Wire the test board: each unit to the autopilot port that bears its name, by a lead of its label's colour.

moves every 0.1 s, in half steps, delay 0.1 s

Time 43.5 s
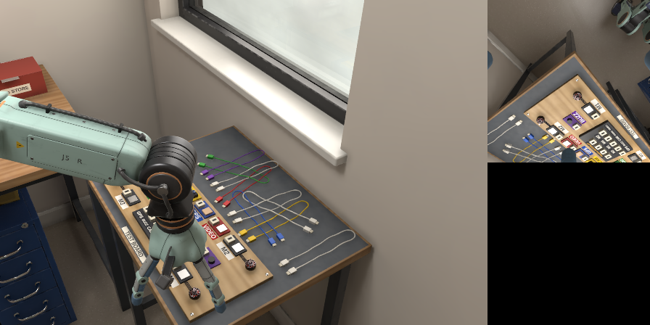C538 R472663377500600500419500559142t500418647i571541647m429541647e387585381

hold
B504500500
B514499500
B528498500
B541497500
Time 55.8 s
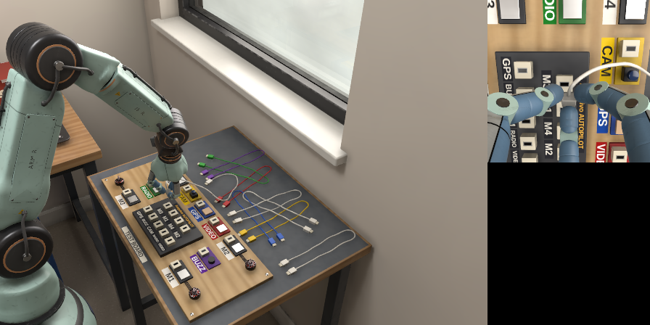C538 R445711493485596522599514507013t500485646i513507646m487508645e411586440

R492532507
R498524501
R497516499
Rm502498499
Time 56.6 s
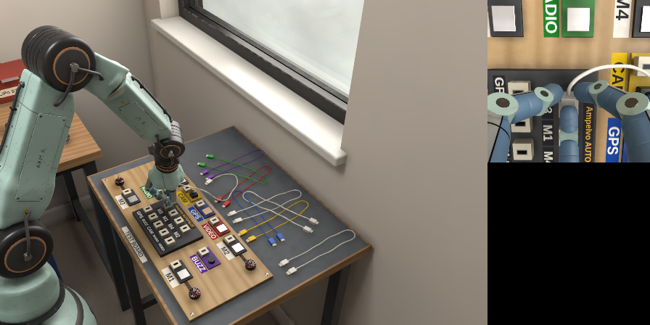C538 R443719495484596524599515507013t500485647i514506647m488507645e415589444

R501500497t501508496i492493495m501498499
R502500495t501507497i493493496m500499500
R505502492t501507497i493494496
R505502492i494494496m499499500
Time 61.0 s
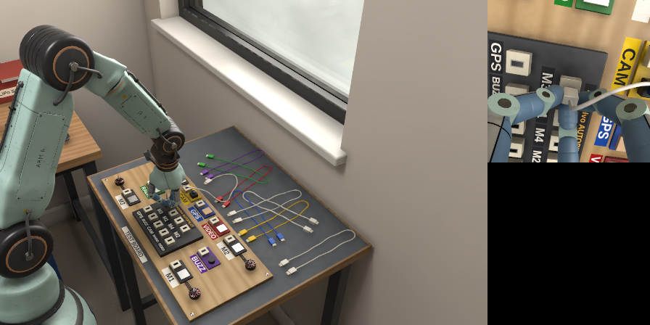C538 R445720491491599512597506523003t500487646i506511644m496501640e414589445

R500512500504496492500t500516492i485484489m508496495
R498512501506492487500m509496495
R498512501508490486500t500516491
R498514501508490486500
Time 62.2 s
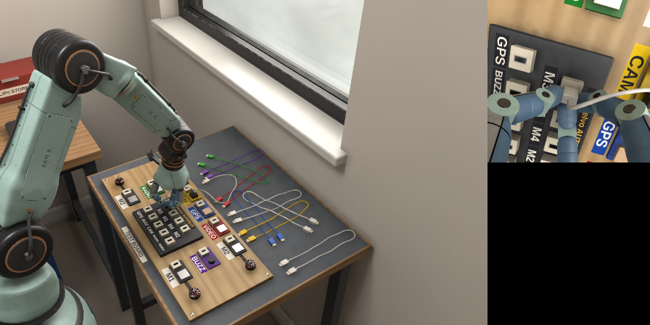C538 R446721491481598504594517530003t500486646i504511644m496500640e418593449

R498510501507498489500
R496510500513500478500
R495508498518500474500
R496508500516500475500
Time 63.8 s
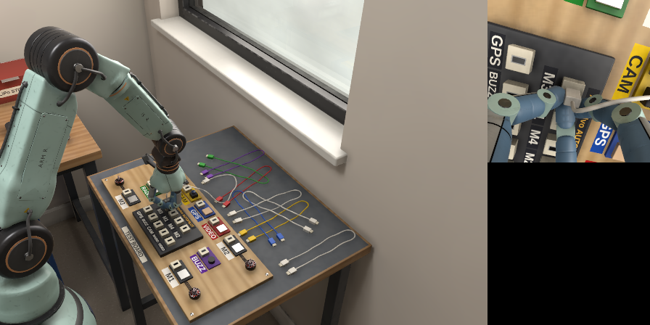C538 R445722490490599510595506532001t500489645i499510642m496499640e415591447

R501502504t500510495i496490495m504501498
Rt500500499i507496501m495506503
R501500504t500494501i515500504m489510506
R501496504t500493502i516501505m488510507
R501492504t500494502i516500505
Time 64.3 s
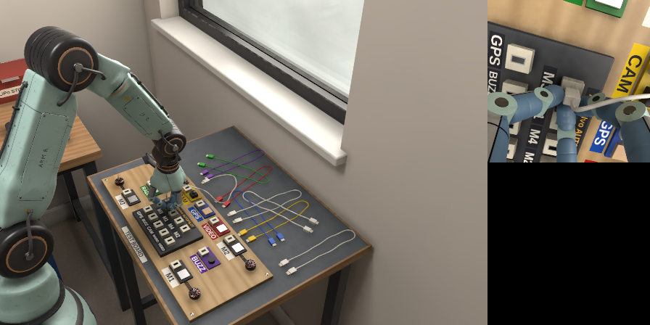C538 R445722491490599511595506532010t500485646i504512643m490504643e415590447

R499482503t500497501i513498503
R500472500t500499500i506498501
R503464497t500501500i500499500
R505456496499502498500
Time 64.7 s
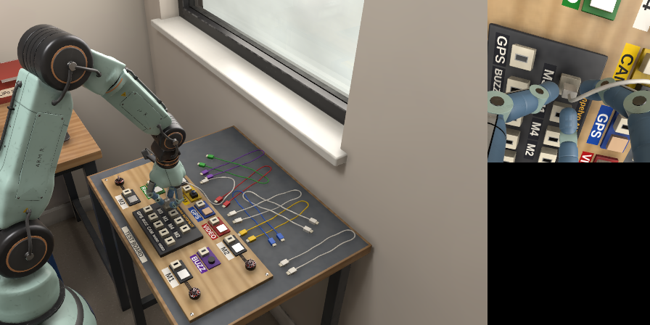C538 R445717491490599511595506532023t500481647i519510647m484509647e413589445

R504446500499508498500
R506440511497516497500
R514446525492532495500
R523460538487548494500
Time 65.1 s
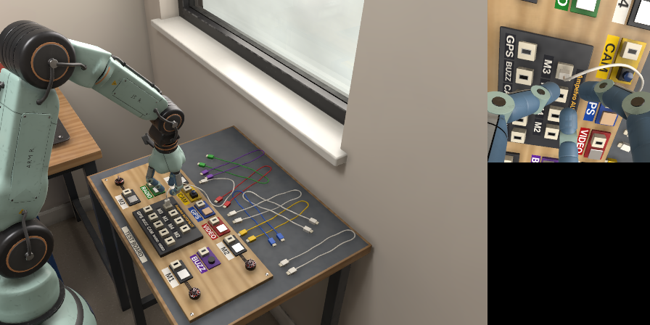C538 R447705492494599510597504522021t500482647i517510647m484509647e408585439

R529478549485556495500
R533490554485558495500
R533498554490558497500
R533504554497556499500
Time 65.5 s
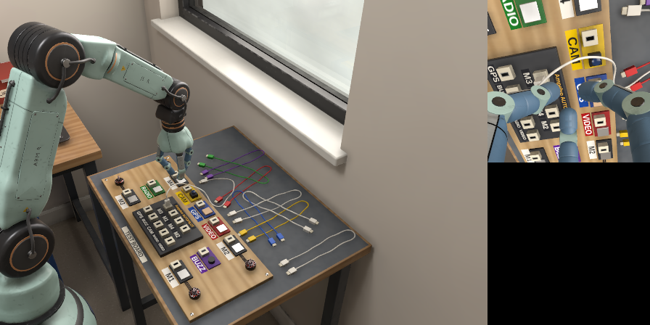C538 R454700503499600500598501480021t500482647i517510647m484509647e409588445

R535508553500556500500
R532512552500558500500
R532518552501558497500
R532524550501556497500
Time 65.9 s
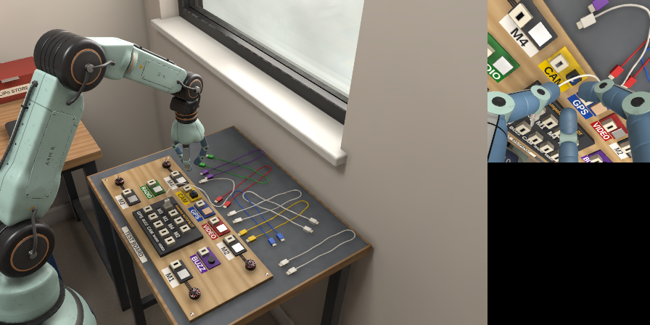C538 R461702515499600499580500440021t500482647i517510647m484509647e416595454

R528530545498556501500
R526540540496556501500
R521550533494556502500
R517554528495556504500
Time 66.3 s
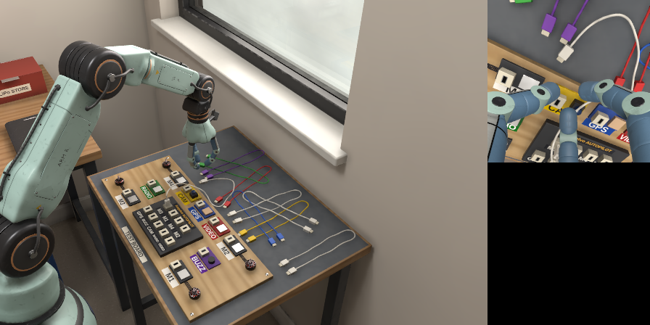C538 R467710524498600497548498412021t500482647i517510647m484509647e422604463

R511556519495548504500
R508554510497536503500
R503544503499518503500
R501530502500506500500
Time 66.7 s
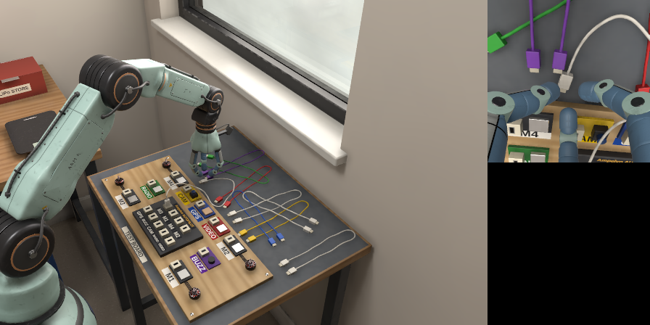C538 R469722528494600495518496402021t500482647i517510647m484509647e428615471

R500516500
hold
R500500500
R500500500
hold
R498500501497504503500
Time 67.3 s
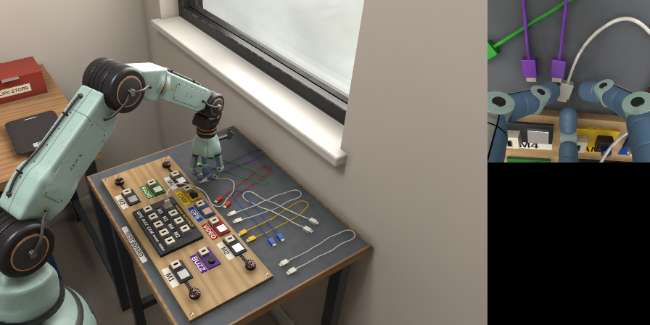C538 R469725528494600495517496401021t500482647i517510647m484509647e429617472

R498500501493508509500
R496504500490512514500
R496506500487516518500
R496506500486518520500
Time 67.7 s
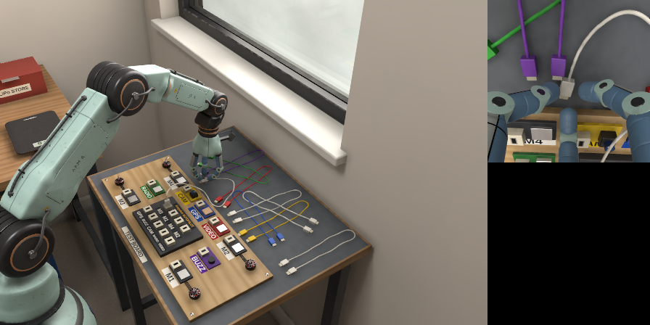C538 R468725528487599491511492401021t500482647i517510647m484509647e430621473

R496506500487520522500
R497506499489520521500
R497508499491518521500
R497510499493512515500
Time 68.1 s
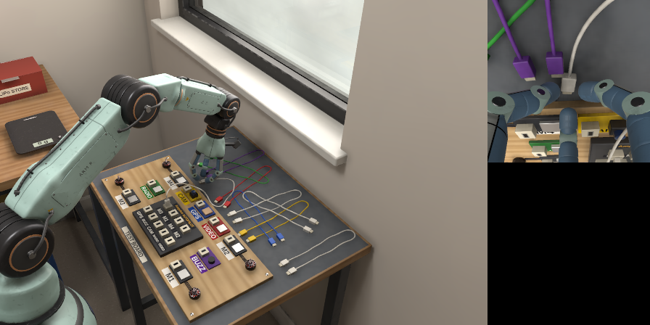C538 R467726527470594484499483401021t500482647i517510647m484509647e436631476

R498510501495508510500
R498510501
R500512500
hold
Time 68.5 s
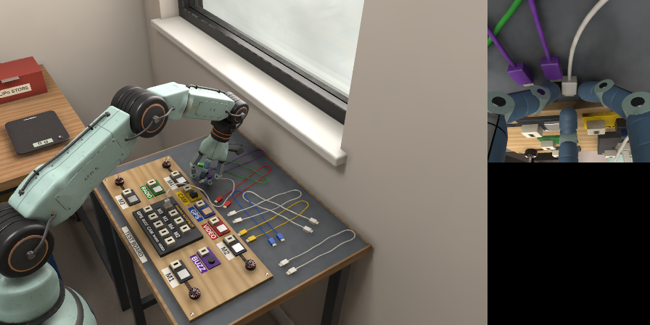C538 R466728527461591483494479402021t500482647i517510647m484509647e439637477

Rt500499500
Rt500498500i500499500
hold
Rt500503501i496497500m505498500
hold
Rt500504500i496497500m505497499
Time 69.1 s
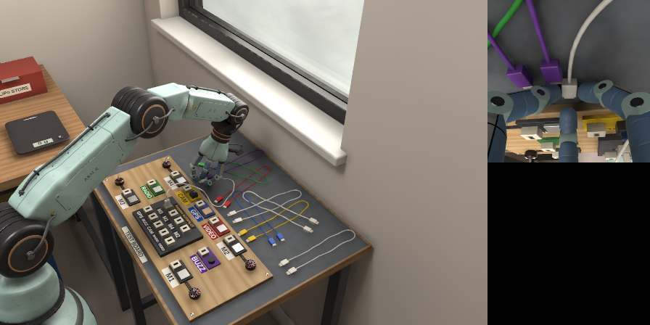C538 R466729527462591483494479402019t500483646i515509646m485509647e439637477

Rt500499500i501500500m505497500
R499504498m505497500
hold
Rm505497500
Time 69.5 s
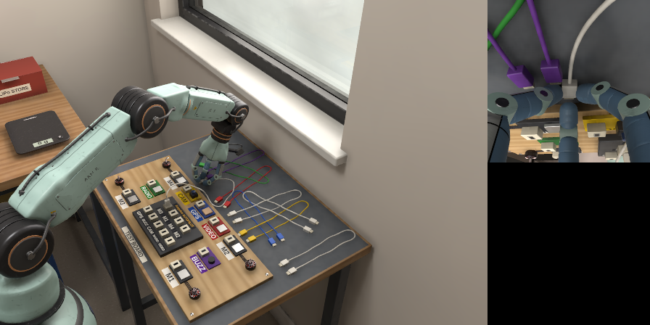C538 R466729527461591483494479402012t500485646i514509647m491505647e439637477

Rt500501500i498498499m503498498
Rt500503499i496497498m504498497
Ri495496498
R501502497m501499499
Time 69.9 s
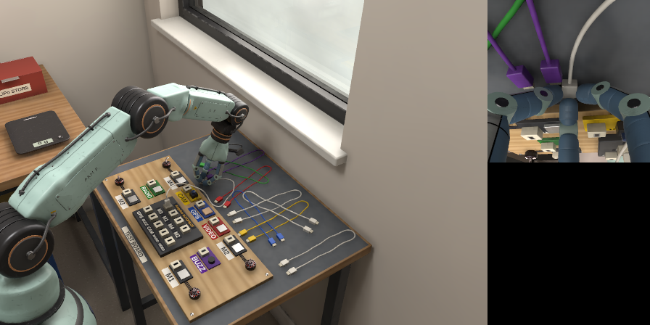C538 R466729527461591483494479402008t500485646i513509646m496502645e439637477

R508502493
R514502486
R517502483m500501500
R519502482
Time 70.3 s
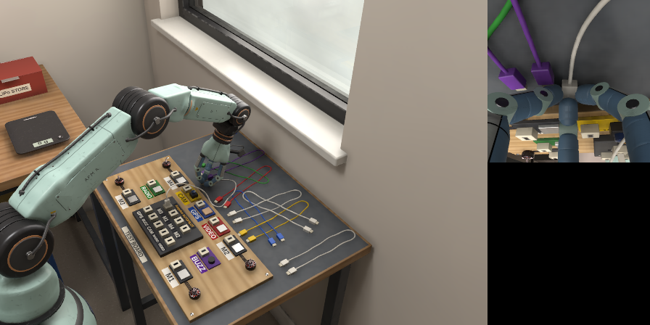C538 R468729526461591483494479402007t500485646i512508646m496502645e440637477

R520502484
R518502485
R511502489
hold
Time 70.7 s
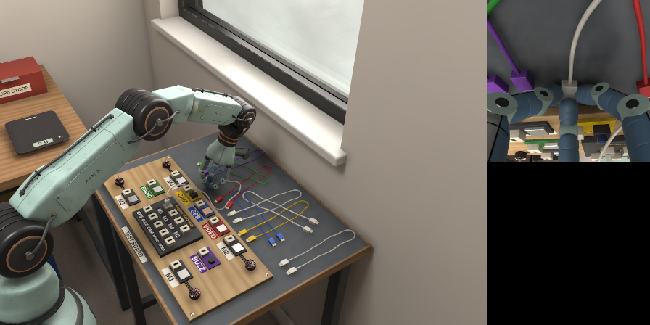C538 R472729522461591483494479402007t500485646i512509646m496503645e441637475

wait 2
Rt500501499i499498499
Rt500499500i499500500
Rt500498500i502501500m498501500
Rt500496500i504502500m496502500
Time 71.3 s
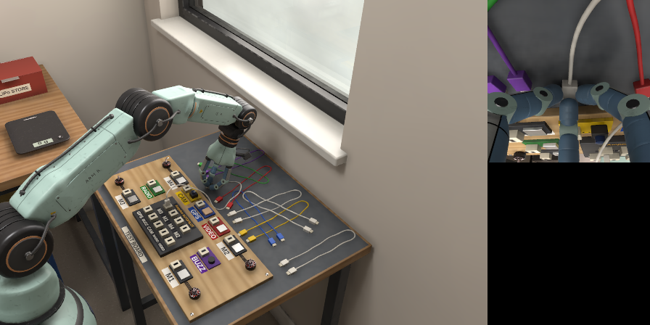C538 R472729522461591483494479402008t500485646i513509647m496503645e442637475

hold
hold
Rt500497501
Rt500497501
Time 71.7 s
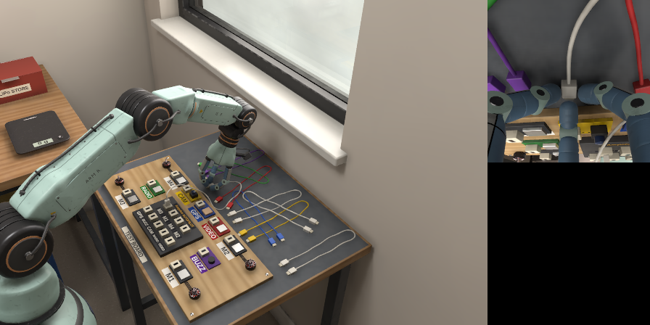C538 R472729522462591483494479402013t500483645i515511646m492504645e442637475

R500496500
R500488500t500496502i502500501
R500484500500500496500t500499501i500499500m495503501
R500488500504500488500t500502500m493504501
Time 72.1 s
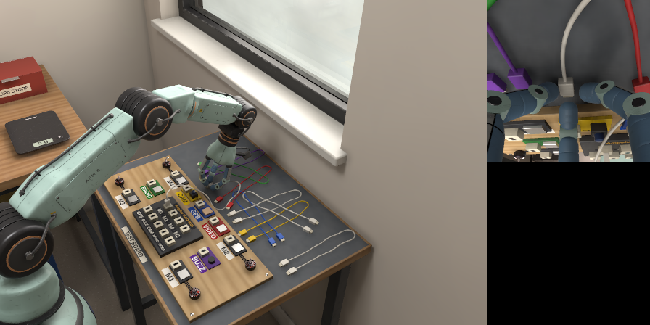C538 R472728522462591483494479402016t500480646i516511646m492505645e441637475

R501492502510500481500t500502500
R500494500511500477500m496502501
R500496500512500474500i500499500
R501496502511500472500
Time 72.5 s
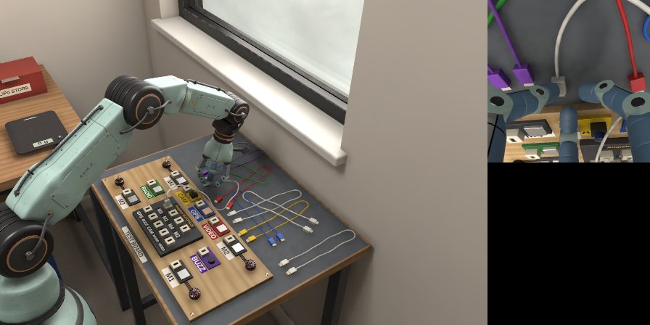C538 R473726522473596488491486401020t500481647i516510646m486508646e437627472

R501494502511500477500m499501501
R500496500508500482500
R500498500504500488500
hold
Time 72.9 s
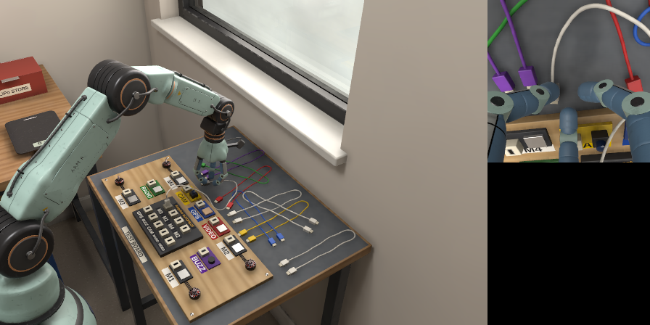C538 R473725523490599496490495401021t500481647i516509646m484509647e432617469

hold
hold
hold
hold
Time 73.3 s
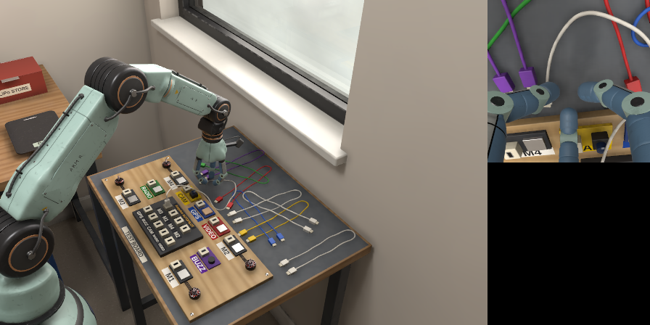C538 R473725523493600497490496401021t500481647i516509646m484509647e431616469

hold
hold
hold
R496500501498502505500
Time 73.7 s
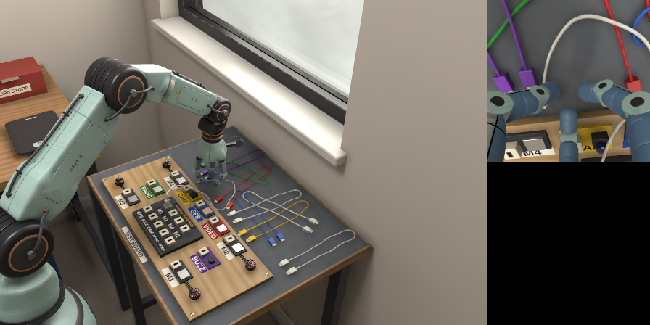C538 R473725523493600497490496401021t500481647i516509646m484509647e431616469

R493500505496506512500
R490500508494510517500
R486500509491512522500
R485502510490512525500
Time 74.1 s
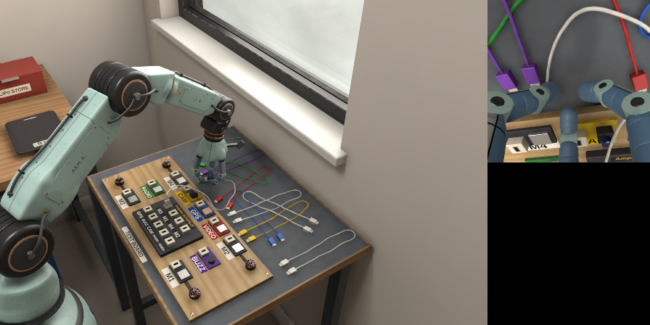C538 R472725524485599494486492401021t500481647i516509646m484509647e433619470

R485504510493512526500
R483506511494512524500
R483508511494510519500
R485510510496506512500
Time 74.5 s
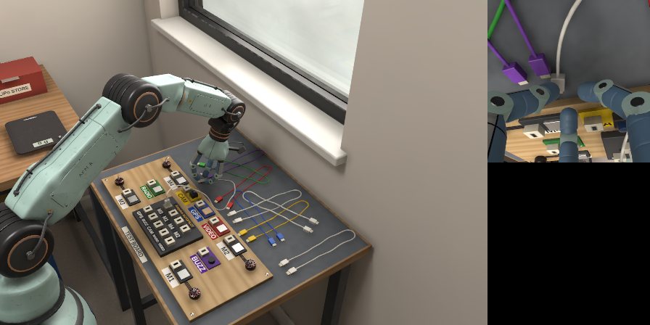C538 R467725526466594490479482404021t500481647i516509646m484509647e437628474

R489514506
R494514502
R499512498
R506508493
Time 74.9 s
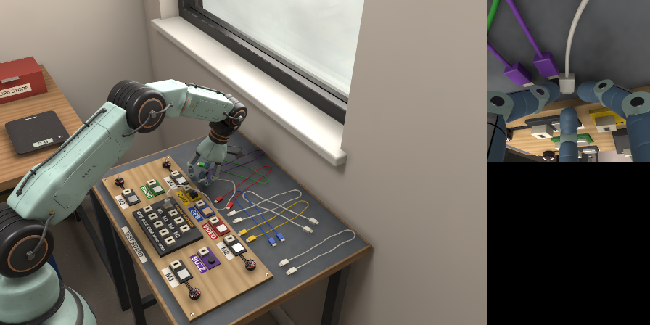C538 R465728527461591489478479405021t500481647i516509646m484509647e438632475

R512504487
R517504483501500497500
R517504483502500493500
R517504489502500489500t500498501
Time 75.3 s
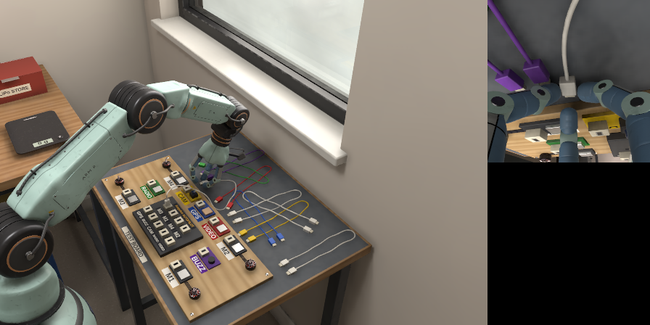C538 R467729525461592490478480405020t500483646i516509646m484509647e439632474

R520504497503500486500
R517504500502500489500
R513504501501500491500t500497502i501500501
R509502501t500496502
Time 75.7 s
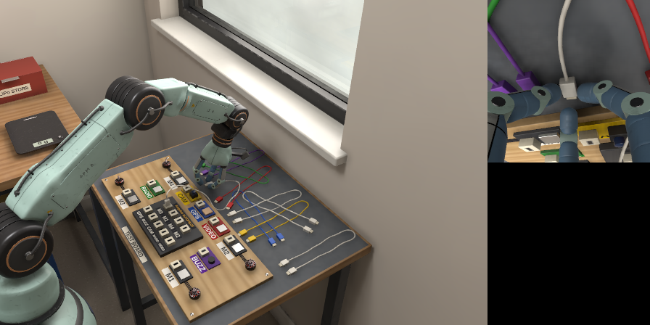C538 R471729524469595492476484404019t500483646i515509646m484509647e438629473

Ri502500501
hold
Rt500496501
R503504501501498497500t500495501i502501500
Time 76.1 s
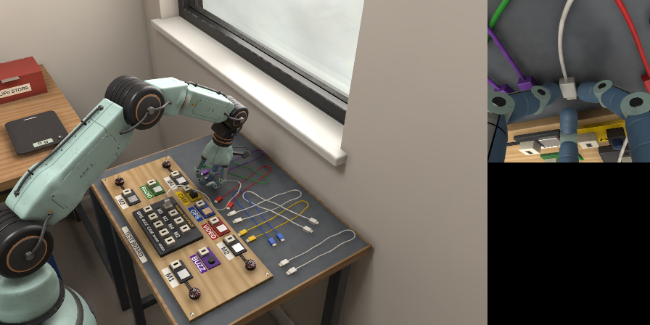C538 R472729524471595493476485404020t500483647i516509647m484509647e438628473

R508504504500490496500t500495501
R513504506502480495500t500495502i503501501m499500500
R515504507502476493500i501500501
R515502507502478493500
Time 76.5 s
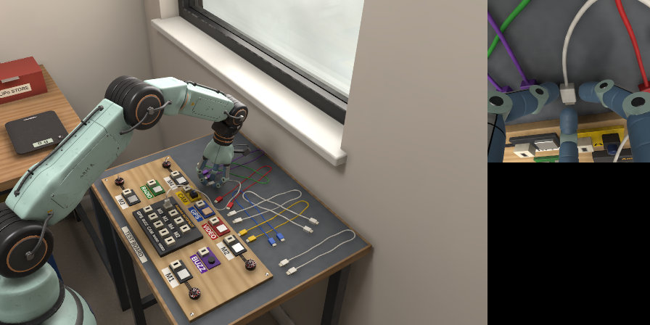C538 R474729525475596491485487402022t500481647i517510647m484509647e438629473

R508504505500486496500t500496501i501500500
hold
hold
Ri500499500
R500502500500502500500t500498500m502500499
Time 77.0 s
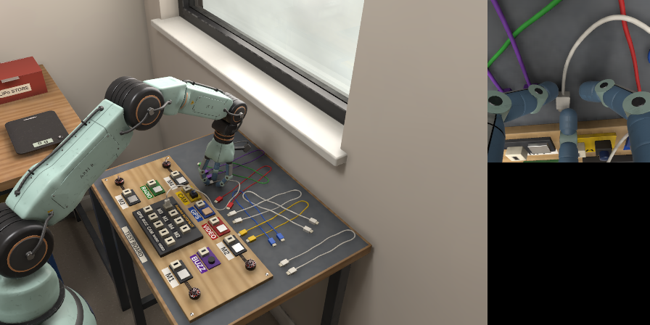C538 R475729526478597490493488401023t500480646i517510647m483509647e438630474

R498502501499510503500t500504498i494497497m506497497
R496502501498520507500t500508497i490494495m511494495
R496500501496526508500t500510496i488493494m512493494
R496498500498526505500
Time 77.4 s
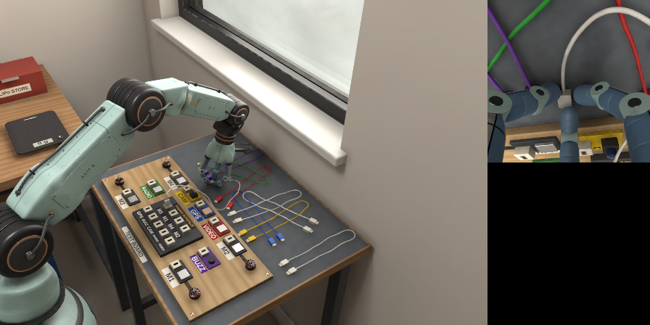C538 R475729526474596491483486402014t500483645i510506643m487509645e438630474

R496500500502516489500i496498498m510491494
R496500500507504474500t500505498i498499499m507493495
R496500500507500474500t500504499i501500501m505494497
R497502499504498482500t500501500i503502502m502496499
